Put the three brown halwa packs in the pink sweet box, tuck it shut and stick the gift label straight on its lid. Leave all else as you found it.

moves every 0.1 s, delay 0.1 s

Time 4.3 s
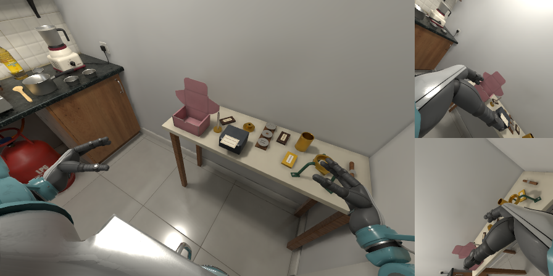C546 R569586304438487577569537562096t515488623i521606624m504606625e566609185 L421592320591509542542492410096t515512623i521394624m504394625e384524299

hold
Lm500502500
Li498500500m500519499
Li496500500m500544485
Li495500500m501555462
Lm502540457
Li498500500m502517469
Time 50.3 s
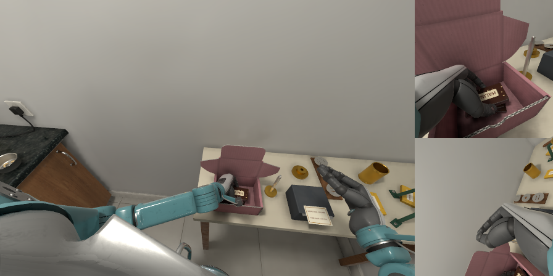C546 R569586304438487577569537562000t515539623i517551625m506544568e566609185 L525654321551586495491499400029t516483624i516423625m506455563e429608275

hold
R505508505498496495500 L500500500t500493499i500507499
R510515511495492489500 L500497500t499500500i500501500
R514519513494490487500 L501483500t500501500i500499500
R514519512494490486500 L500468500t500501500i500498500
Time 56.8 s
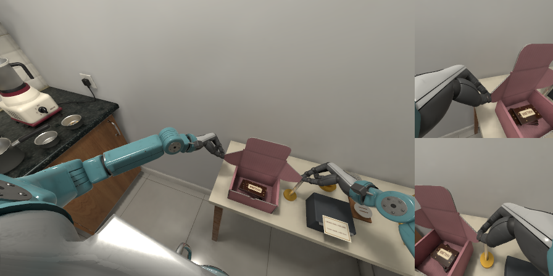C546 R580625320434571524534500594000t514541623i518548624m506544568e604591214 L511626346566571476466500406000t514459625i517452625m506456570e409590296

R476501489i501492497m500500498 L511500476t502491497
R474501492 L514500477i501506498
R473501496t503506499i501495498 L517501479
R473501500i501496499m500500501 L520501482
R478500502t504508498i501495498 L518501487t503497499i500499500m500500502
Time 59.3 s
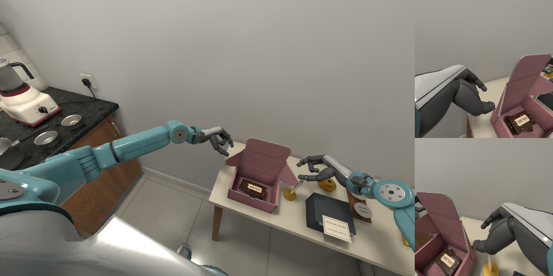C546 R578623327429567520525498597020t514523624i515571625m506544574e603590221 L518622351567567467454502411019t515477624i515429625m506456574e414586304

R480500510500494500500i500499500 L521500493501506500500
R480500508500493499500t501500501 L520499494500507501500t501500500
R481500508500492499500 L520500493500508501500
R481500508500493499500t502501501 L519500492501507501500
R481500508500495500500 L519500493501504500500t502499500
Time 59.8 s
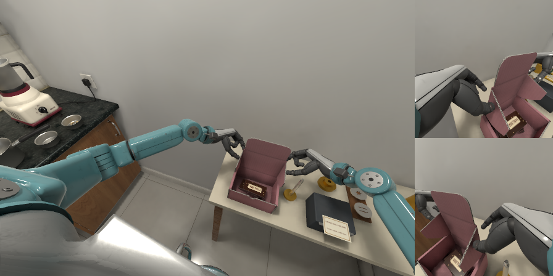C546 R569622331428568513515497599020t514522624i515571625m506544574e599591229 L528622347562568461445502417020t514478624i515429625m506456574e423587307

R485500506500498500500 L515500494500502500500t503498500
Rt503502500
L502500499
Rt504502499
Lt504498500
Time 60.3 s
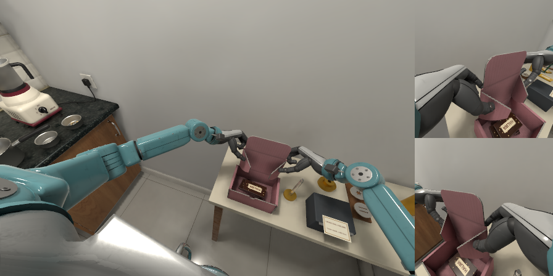C546 R563622334428568509510497599020t514523625i515571625m506544574e597591233 L533622345560569458441503419020t514477624i515429625m506456574e428587308

R499500501t502501500i500496500 L501500500t502499500i500504500
R498500501499500500500t500499500 L502500500t501500500
R497500502i500495500 L503500499i500505500
R496500502i500495500 L504500499i500505500
R496501501i500495500 L504500499499500500500t501499500i500505500
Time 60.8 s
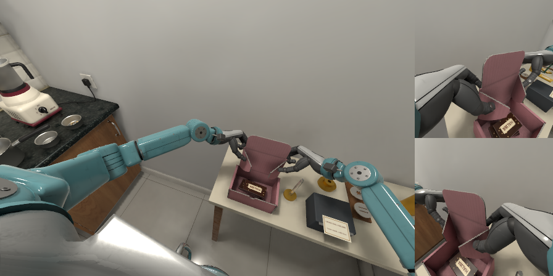C546 R562622334428568509510498599018t514522624i515567626m506544574e596590234 L534622345560569458441503419018t515478624i515434626m506456574e428588308

R497500501i500495500 L504500499i500505500
R497500502i500495500 L503500498t501499500i500505500
R496500502499500500500i500495500m500500501 L504500498i501505500
R496500501i500495500 L503501498499499501500i501505500
Rt502505500i501496499 Li500505500
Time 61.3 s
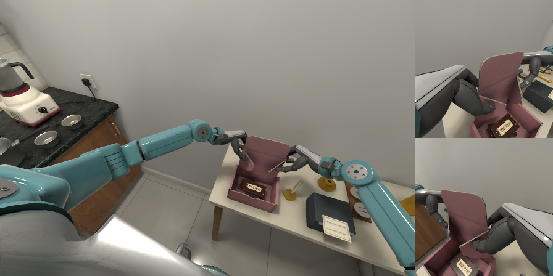C546 R561622335428569508510499599015t514521624i515560626m506543574e596590235 L536622344560568458441502419015t514479625i516441626m506456574e430588308

Rt502512498i502490496m500500498 L500500500500500500500i500504500
Rt503519496i503485494m500500497 L500500500t502491499i501506498m500500499
Rt502516496i502487495m500500497 Lt502483497i502512495m500500497
R500500500t501507498i501493498m500500497 Lt502478494i503516492
Rt499501500i500498500m500500497 Lt501483495m500500497
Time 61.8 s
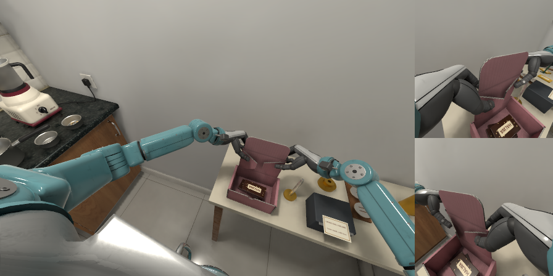C546 R560622335428568508510499599000t516532623i517551623m506544571e596591235 L536622344560568458441501419007t516474624i517447625m506456573e430588308

Rt499502500i501497500m500500497 Lt499487496i502513495m500500497
Rt499502500i500498500m500500497 Lt499491497i502510496m500500497
Rt499505499i500495499m500500497 Lt499496499i501506498m500500497
Rm500500497 Lt499498500i501504499m500500497
Rt499506499i501494498m500500497 L499500500t499497499m500500497
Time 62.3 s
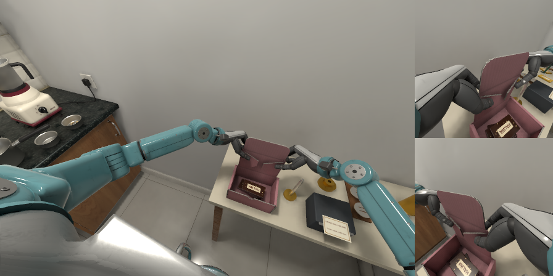C546 R560622335428569508510499599002t516531623i517551624m507544567e596591235 L536623344560568458441501419001t516469623i517450624m506456568e430588308

Lt499494499i501505499m500500497
Rm500501498 L499500500i501506499m500500497
Lm500499498
Rt500506499i501494499 Lt499493498i501508497
Rt500504499i501496499 Lt499494499i500506498
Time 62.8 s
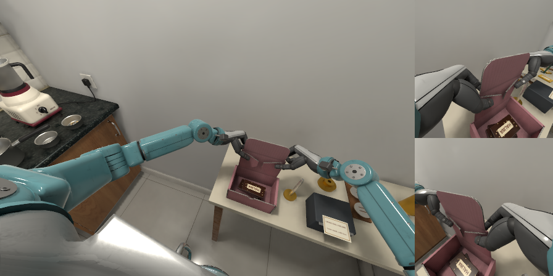C546 R560623335428569508510499599001t515532624i517550624m507545563e596591235 L536623344560568458441501419002t515469624i517450625m506456563e430588308

Rt500501499i500499499 Lt500498500i500502500
Rt500499500i500501499 Lt501500500i500499500m500501501
Rt500499500i500502500 Lt500501499i500498500
Rt500499500i500502500 Lt500502499i500497500
Rt500499500i500502500 Lt500502499i500493501
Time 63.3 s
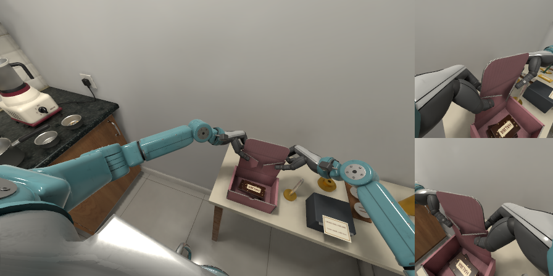C546 R560623335428569508510499599005t515529624i517553625m507545563e596591235 L536623344560568458441501419004t516472624i517451625m506456564e430588308

Rt500496500i499507500m500500502 Lt500504500i499489500m500500501
Rt500493500i498514500m500498504 Lt500507500i499484499m500500505
Rt501493500i498515500m500499507 Lt500507500i498478497m500500506
Rt501495500i499509500m500500504 Lt500505500i498489499m500500505
R501500500t501497500i500502500m500500502 L499500501i499497501
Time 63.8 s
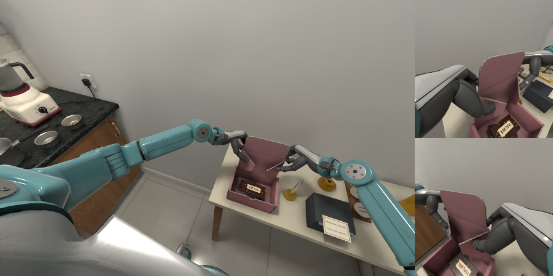C546 R560622335428569508510499599020t515521624i515568625m507543568e596590235 L535623344560568458441501419023t515481624i516431624m506456569e430588308

R506500498i500498500m500500502 L494500503i500503501m500500504
R512500495t501500500 L488500505500499500500i500503501m500500502
R518501492500503501500t501501500m500500502 L482500506500497500500t500498500m500500502
R521501490500506501500t500502500m500500502e512499483 L477500507500494499500m500500502
R524500488500508501500t500503500m500500502 L474500508500492499500t500497501
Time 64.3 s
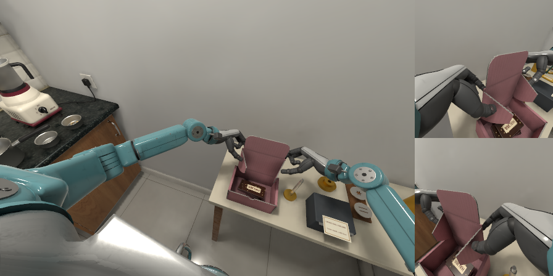C546 R565622333427568509512499599021t515519624i515568625m507543571e597590232 L531623346560568459443501418024t515483624i515432625m506457572e426587308

R524500487500509501500t500504500m500500502 L474500508499491499500t500497501
R516500492500506501500t500505500m499500502 L483500505499494500500t500496500
Rt499504500 L494500502500497500500t500495500
Lt500495500
R500501500 Lt500496500
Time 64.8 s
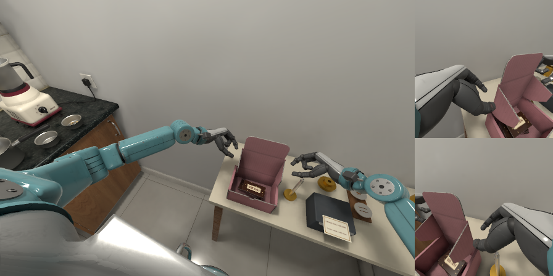C546 R574622329428567518523499597015t515525624i515567625m506543574e602590225 L521622349566567466453501412017t515477625i515432626m507457574e417587304

Rt500501500
hold
L500501500
hold
L500501499
hold
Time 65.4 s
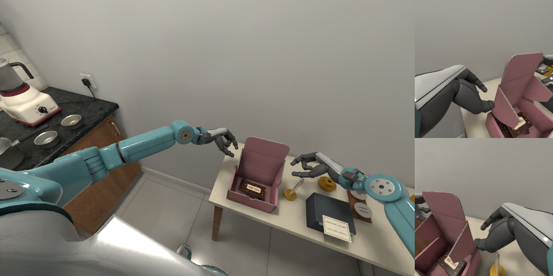C546 R574622329428567517523499597014t515526624i515567625m506543574e602590225 L521622349566567466453501412015t515474625i515432626m507457574e417587304

hold
hold
R502478500498501500500t500504500i500496500 L505500511499500500500t500495500i500505500
R503456500496502500500 L509502520498499501500t500495499i501505499m500500499
R500447503495502499500t500504500i500496500 L512503519t500498500i500502500m499500500
R494449505495502499500t500504500i500496500 L513506513499501501500t500497499i500503499
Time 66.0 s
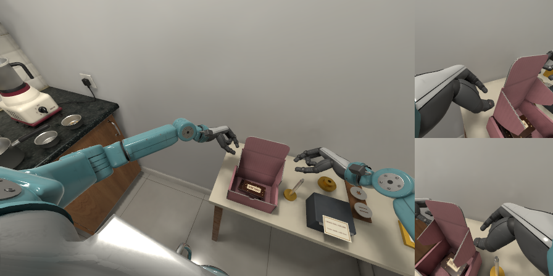C546 R575613329428568517524502597010t515529624i515565625m506543574e605587225 L523623353565567465453500412010t515471624i515436625m507457574e421587306

R486452508495502499500i500496500 L513508506500503501500t500491498i501509498m500500498
R478458511495503499500t500504500i500496500 L514510499500504500500t500499500i500501500m501500500
R468470514495504499500t500504500i501496500 L515510496500505500500t500495499i500505499m500500499
R460483516496503499500t500504500i501496500 L514510496500505501500t500504501i499496501m500500501
R456494517497503499500t500504500i501496500 L509506498t500503501
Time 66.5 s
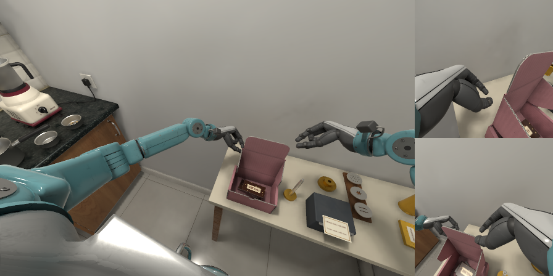C546 R566591333431571514530510595002t515534624i516559625m506543574e607578236 L530627355563567461448498414002t515466623i516441624m506457573e431588309

R456503516497503500500t500504500i500496500 Lm500500501
R464513513t500504500i500496500
R475520509t500504500i500495500 L500500500
R487517501502500499500t500504500 L503502499
R493510493504500498500t500503499i501496499 L506504498
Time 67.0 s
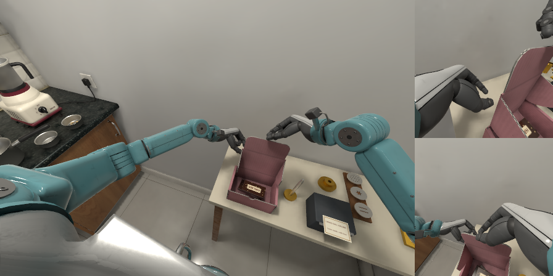C546 R547593340432572513533514593000t515539624i516554626m506543574e597581247 L533629355561568459446498416006t515469624i515438625m506457574e434588309

R496505488506500497500t501510497i502489496m501500498 L508504497
R495506485508500497500t500505498i501495498m501500497 L508504497e505499501
R494507484510500496500t500507498i501494498m500500497 L507505497
R494510482511500495500m500500497 L507506497
R493514480512500496500 L508505496
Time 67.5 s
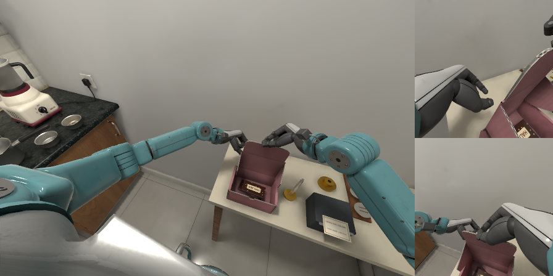C546 R543597335435573523534500594000t516541624i517550625m506543571e597587239 L536631354561568460446498416006t515469624i515438625m506457574e437588309

R493520479511500496500e499518468 L508505497
R492529478509502496500e493521465 L507507496
R491537478507506497500e483527462 L508508494
R492538480505510499500 L507508492
R493536484502514500500 L507507491
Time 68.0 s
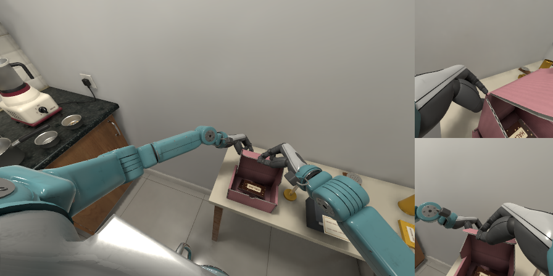C546 R539606324441571540537479591000t516541625i518548624m506543569e594597222 L540634351561568460446498416006t515469624i515438625m506457574e440590308

R494532491499517501500 L507508490501499500500
R496526496497519501500 L506507489502498500500
R496523495495519501500 L502505490503497501500
R495521491494518500500t502510497i501494498e459512490 L498502491504495501500t500501500
R494521489494517500500i501493497m500501499e467508493 L497501490504494501500
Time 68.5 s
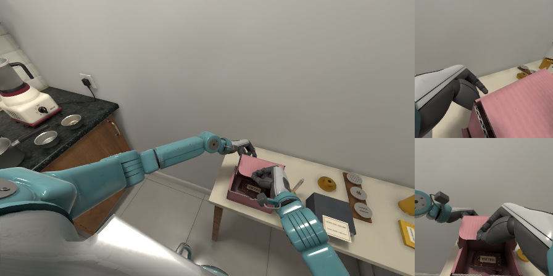C546 R537621319454571554562482577000t514540625i517549625m506543569e572610209 L543637346562569462448500415006t515468624i515438625m506457574e440592306

R494522490494517500500t503512496i501491496e473505496 L497501491504494500500
R494524491494516500500t503513496i501490496m500500498e479502501 L497502492503494499500
R495522493494515499500t503514495i501489496m500500498e484501504 L497503493503494498500t500502500e494511485
R497514496496509499500t503515495i502488496m500500498e491501504 L498502495502496499500
Rt504516494i503487495
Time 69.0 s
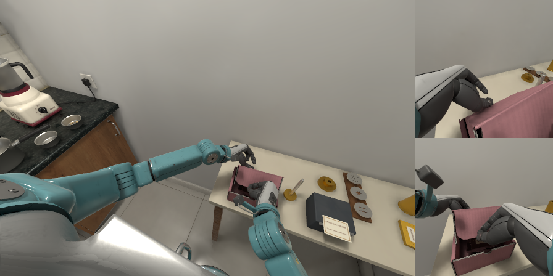C546 R535633314472577557582488556000t513540625i517549625m506544567e559612208 L541638343565571474457506410004t515467624i515438625m506457574e436597299

Rt503505499i501500500 Lt500504501
Rt502502500i498503501m500500503 Lt500505501
Rt501501500m500500505 L500502499
Rm500500506 Lt500505501
Rt502504499i499500500
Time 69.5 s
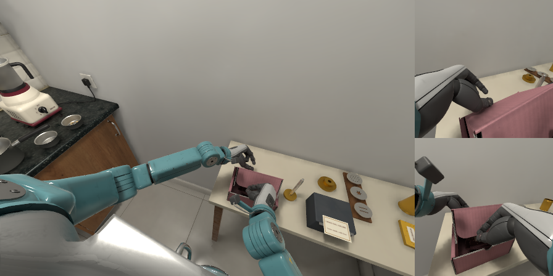C546 R534634314473578557583489555000t513539625i518550625m506544569e558612208 L541638342566571475459506409005t516467624i515438625m506457574e436598298

Rt502505498 Lt499505501
Lt499505501
hold
Ri500499500m500500499 Lt499505501
Ri501499499
Rt502506498m500500498
Rm500500497
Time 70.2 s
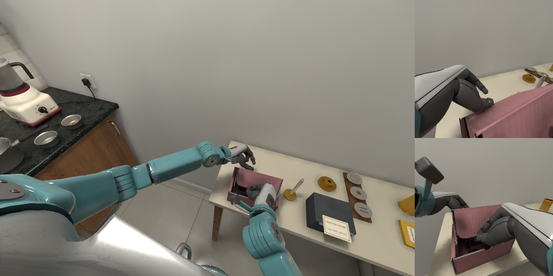C546 R534634314473578557583489555000t512540624i518550625m506544572e558612208 L541638342566571475459506409006t516469624i515438625m506457574e436598298

R500504498t502505498 L498500494500498500500
R500510494m500500498 L496499488500496499500
R500515492499499500500t502504499 L494497482501495499500t499505501
R499517495i500499500 L493494478502494499500
R499514497t502504499 L493496481503493499500
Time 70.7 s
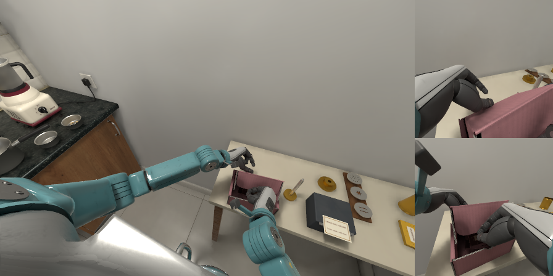C546 R535637312473578556583489555000t513541624i518550625m506544569e559612206 L540637338568570478463507407007t515469625i515438625m506457574e434602292

R499506498 L495500487502493499500t500503500
R503496488 L497506492502491499500
R507487474 L498513495503487499500t500502500
R520483468e522495471 L498517495503485499500
R535482472e533492473 L498516496502485500500t499500500
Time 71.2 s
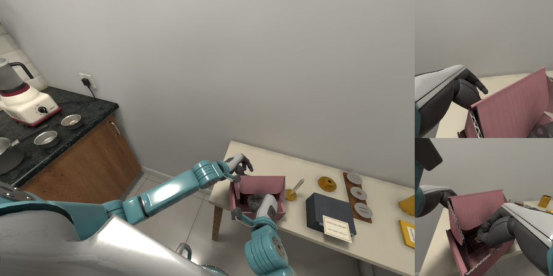C547 R536638306473578556583489555000t513541624i518551625m506544569e560612199 L538638333571570493478512403009t515472625i515438625m506457574e436609275

R539486480501497497500e539488477 L498513498500490500500t500499500
R532490484503492493500t502503498e540486479 L499507500500495500500
R526494488504488490500e540483481 L499494500t501498500e499500500
R523499489504486489500e538481483 L497483499e493499506
R523502490505486489500t501503499e536478484 L487479501498504503500t501498499
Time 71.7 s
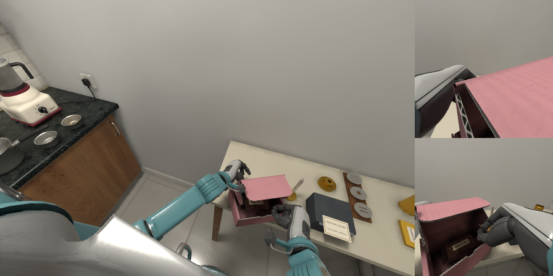C546 R551632296474578556577482561000t513541623i518551625m506544569e580606188 L537642332572569504493514401009t514471625i515438625m506457574e441612263

R524504490505486489500 L475482501494509506500
R525505489504485488500 L466485501492513507500t500499500
R527506488504485488500i501499499 L464487499492514507500
R530506487505485489500 L474491499494511506500
R531506486506485490500 L488496500
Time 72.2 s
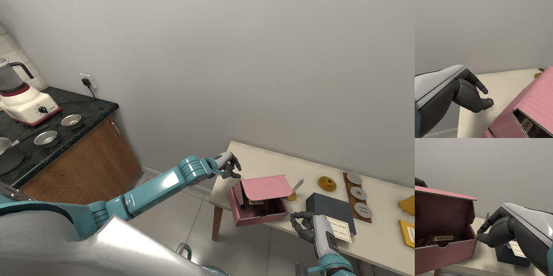C546 R566633289475579556550461577000t513541623i518551625m506544569e598593179 L524633331564575487477503403006t515469624i515438625m506457574e423606278

R532505485506485490500 L498499500
R532504484506485489500
R532503484506485489500
R534505482505486490500t501497501i499503501m500500503e456521481
R536504480505486490500t502497500i499502500m500500505e461522491
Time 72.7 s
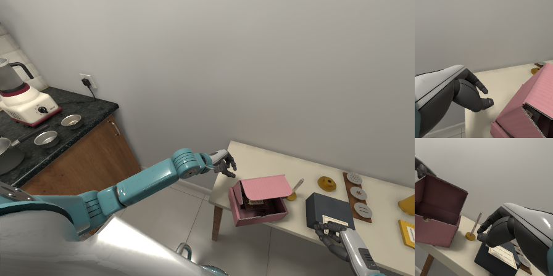C546 R581635283475578558521446582000t513541623i519552625m506544569e596588168 L520632331562577482472500404006t515469625i515438625m506457574e420603281

R537502479507485490500t501498499i499500499m500500502e479515501
R536499481508485490500t502507497i501492497m500500499e498507508
R536498483508485490500t502514495i502486494m500500497e508503513
R536499484508485491500m500500497
R536500486509485492500t501504499i499497499m500500497
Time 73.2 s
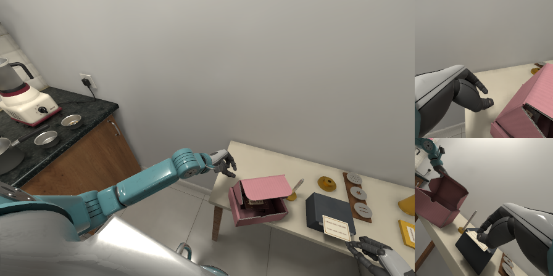C546 R602637272473575560486435575000t514541622i520550624m506544570e587594168 L521632331562577482472500404006t515469625i515438625m506457574e420603281

R526500491506489494500t500497501i496503501m500500497
Rt500497501m500500497
R501500499500499499500
Rt501503498i500496498m500500501
Rt502509496i502491496m500500501 Lt500501500i500498500
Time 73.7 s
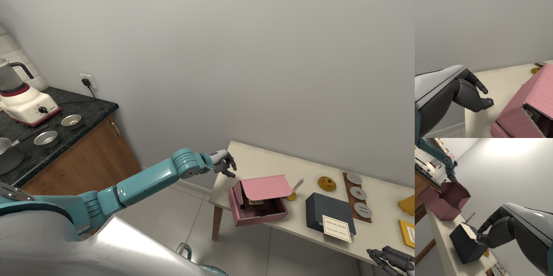C546 R613636268470572563469431565000t514539623i518553625m507544566e593594175 L521632331562577482473500404006t515469625i515438625m506457574e420604281

R496497506503504503500t501506498i501495498m500500502 L493500499500498500500t500507500i500493500
R490493513506510506500t500496501i499505501m500500504 L484499496500496499500t500509500i500491500
R487491517507514508500t500487502i498514502m500500506 L480501492500495499500
R487491519507514510500t500486502i498516502m500500506 L483506489500494499500
R489493521506514512500i498511501 L487509488500494499500
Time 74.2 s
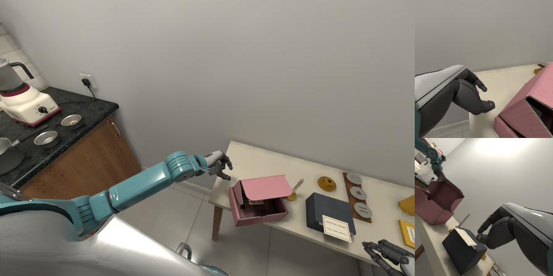C546 R610634273473566571482425563000t514537623i518556625m506544571e587598174 L515632329563576485477500403018t515476625i516430625m506457574e416604277

R490494522504514512500i498504500 L490509487500494499500
R489496522501513513500 L490510486499494498500
R488497522499512514500t501500500 L490511485499494498500
R487500522497511514500 L490511485500494499500
R487503522496511514500 L492511484500494499500
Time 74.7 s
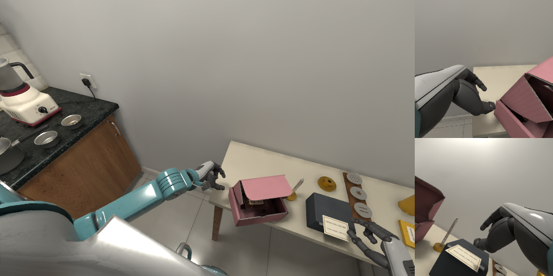C546 R604631285478557579516422560014t514527624i516567626m507544574e576604176 L509637322567574492488500401020t515477625i515429625m506457574e413605263

R486504521493509515500t500501500 L495510483500494499500
R485505521491507515500 L497509483500494499500
R485507521490506514500 L499509483500494499500
R483509520489505513500 L501509481500494499500e509500470
R481509519488503513500 L504508480500494499500
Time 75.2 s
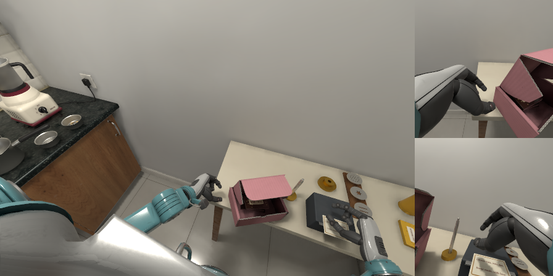C546 R596633296474561575544439565012t515528624i516567626m507544574e580603178 L507642314569573499499500400020t515477625i515429625m506457574e415607246

R481511518487502513500 L507506480500494499500e514500471
R482512517485501512500 L509505482500494499500e514499475
R481513515484500511500 L509505483500494499500e512498480
R481513513484498510500 L509505485500495499500e510498484
R480513513483497509500 L509505486500496499500e509499488
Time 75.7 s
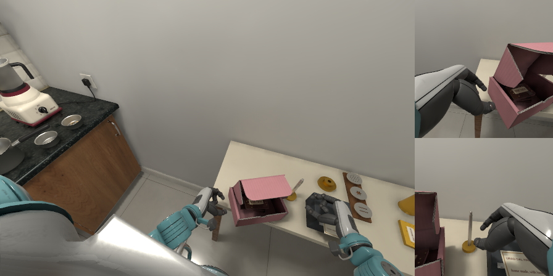C546 R585639305462571560558468575012t515528624i516567626m507544574e603592191 L510645304569572507510500401020t515477625i515429625m506457574e421606232

R480512514483496509500 L509507490500497499500e507500494
R479512514483496509500 L508508494e505501499
R481514509488497506500 L507508498e503503504
R484517503494498503500 L506508499e502503506
R488514499 L505506500e501503507
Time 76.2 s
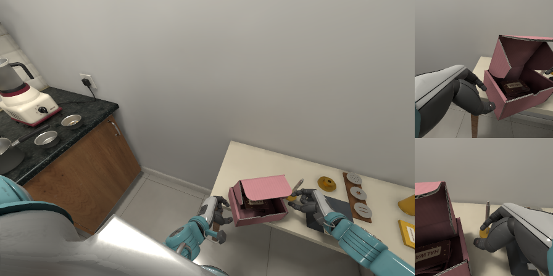C546 R574646310449578537556498583012t515528624i516567626m507544574e612584210 L515649300570571510515500401020t515477625i515429625m506457574e425606230

R491506499 L505503501e501502508
R494503499 L505503501e501502508
R494502500 L505502501e501503508
L504501501e500502506
R497501500t502498501
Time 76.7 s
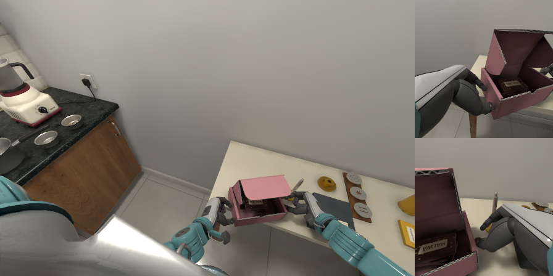C546 R570651310448578535556500583011t514529624i516567626m507544574e609587211 L517651300570571510515500401020t514478624i515429625m506457574e425608234

R497501501500503500500 L502500506500503500500
R497500502500507500500t503496502 L501501514500507500500i500499501
R496500502500509500500t503495502 L500501521500509499500
R496500503500509501500t503494502e491510498 L500500522500510499500
R495501503500509501500t504493502e490510500 L501500522500510500500t502500500
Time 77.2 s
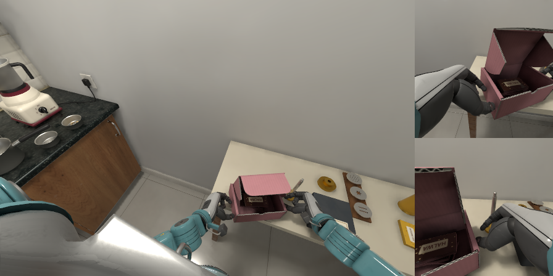C546 R570651311451578539562500578008t513532624i516567626m507544574e607589210 L517651305570571505507500400020t514478624i515429625m506457574e422609243

R495501503500510500500t504492502e488511500 L501500521500510500500i500499500
R494501503500510500500t505492501e487512499 L501500521499510500500
R494500503501510500500t504491501e487513500 L502500521499511499500
R494500503501510501500t505491501e486512501 L503499522500510499500
R493500504500510501500 L503499521500510499500
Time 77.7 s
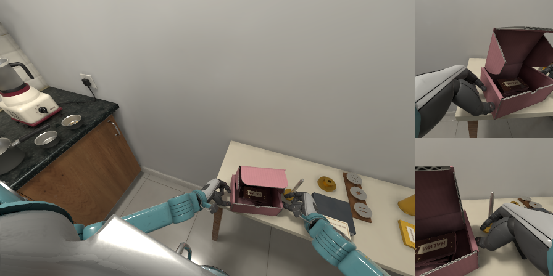C546 R570651312458578546573500568009t514531624i516567626m507544574e602594210 L516651315570571494491500400020t514478624i515429625m506457574e415606266

R493500504500510501500t505491501 L503499521500510500500t503500500
R492500504501510500500 L504499521500510500500
R492500504501509500500 L504499521500510499500
R492500504500509501500t506491502 L504499520500510499500
R493500504500507501500 L504499514500507499500t504501500
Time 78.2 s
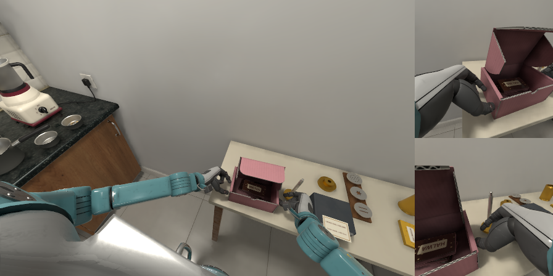C546 R569651314467578553585500553011t514529624i516567626m507544574e595599211 L516651327567571480472500404020t514478624i515429625m506457574e412598286

Rt506491502 L503499506
R498498500 L501498500
R502497498 L498497500t505500501i501499500
R506496498 L495496502
R507496498 L493495503i500501500
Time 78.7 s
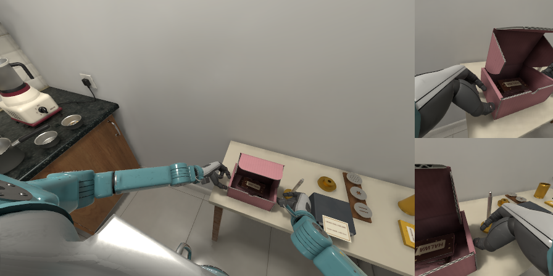C546 R568650314470578555588500547015t517525625i516567626m507544574e592601212 L516651331566571476466500406021t515478624i515428626m506457574e412594293

R506497498t501498500 L494497502
Rt497504499 Lt498500500
Rt495507499 L499500500t497500500
hold
R500499500t498504499
